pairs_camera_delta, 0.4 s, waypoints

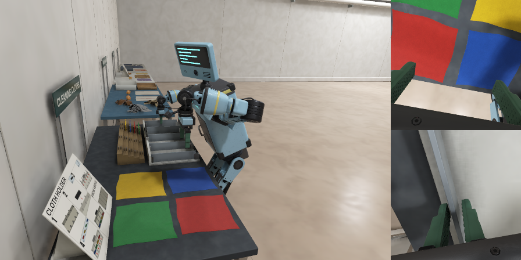R -317 -75 2217, -4 94 34, 25 34 -91, 18. L -50 48 1126, -4 94 34, -24 -34 91, 110. Base. Camera 743, 4 -94 -34

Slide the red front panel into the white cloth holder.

R: position x=+1 y=-12 z=-4 rotation rx=+0.0 ry=+0.0 rz=+0.0 | base forward=+0 left=+0 turn_left=+0.0
